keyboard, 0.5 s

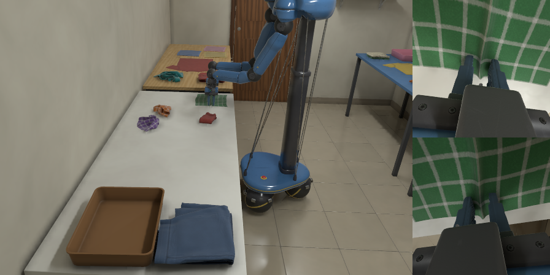R 63 937 2600, 0 100 0, -100 0 5, 25. L 53 937 2393, 0 100 0, 100 0 -6, 25. Base. Camera 950, 1 45 89, 100 -2 0

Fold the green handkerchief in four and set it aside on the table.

R> x10 L> s1 x11
